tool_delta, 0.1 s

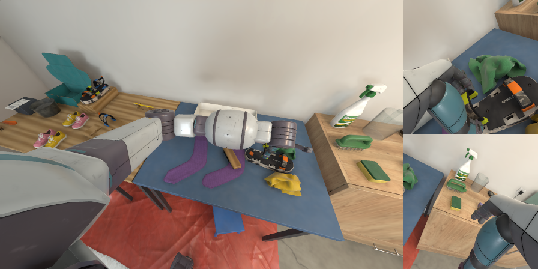R 699 329 -32, 0 100 0, 48 0 88, 119, tips 21 -14 152, 30 130 154, 6 130 155. L 325 558 395, 0 100 0, -36 0 -93, 65, tips 22 -15 153, 34 -102 155, 9 -99 154. Base. Head 29 49. Camera 660, 0 75 66, 100 0 0

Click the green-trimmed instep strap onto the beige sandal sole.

R499500501500500500500t500500500 L532502510503496499485t502476497i498513499m500510498 B500500500 E501500
